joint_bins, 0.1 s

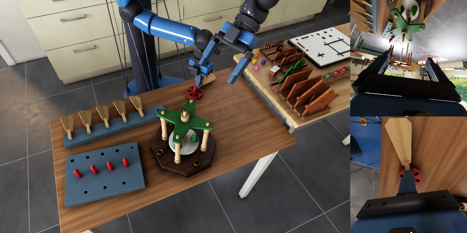R joints -15 -2 91 0 -89 105, 411 -126 778, 0 0 -100, 100 1 0, 0. L joints -35 57 39 38 -74 -63, 592 -310 1075, -6 -69 -72, 100 -9 0, 94. Torso joints 743. Base. Camera 836 -761 1512, -41 45 -79, 75 66 -1

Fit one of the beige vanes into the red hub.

128 128 124 128 131 128 0 128 128 128 128 128 128 255 128 128 128 128
